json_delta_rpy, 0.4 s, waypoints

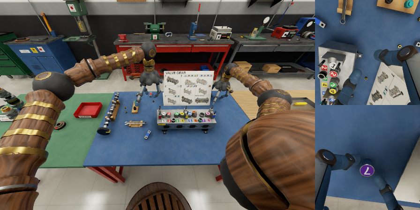R 636 -824 30, 0 -1 -100, 81 59 0, 46, tips 0 -33 179, 146 0 157, 0 33 179, -144 0 159. L 667 -186 221, 0 0 -100, 79 61 0, 42, tips 0 31 179, 146 0 157, 0 -31 179, -146 0 157. Base. Head -20 45. Camera 113 -33 693, 66 -24 -71, -35 -94 0

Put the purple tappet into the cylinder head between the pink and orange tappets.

{"right": {"position": {"x": 0.1, "y": -0.6, "z": -0.9}, "grip": 0.16, "thumb": {"thumb_x": 0.0, "thumb_y": 8.0, "thumb_z": 0.0}, "index": {"index_x": 0.2, "index_y": 0.0, "index_z": -0.2}, "middle": {"middle_x": 0.0, "middle_y": -7.9, "middle_z": 0.1}, "ring": {"ring_x": -2.0, "ring_y": 0.0, "ring_z": -2.0}}, "left": {"position": {"x": 0.1, "y": 0.0, "z": -0.1}, "thumb": {"thumb_x": 0.0, "thumb_y": 0.1, "thumb_z": 0.0}, "index": {"index_x": -0.9, "index_y": 0.0, "index_z": 0.2}, "middle": {"middle_x": -0.1, "middle_y": -0.1, "middle_z": 0.0}, "ring": {"ring_x": 0.7, "ring_y": 0.0, "ring_z": -0.1}}}
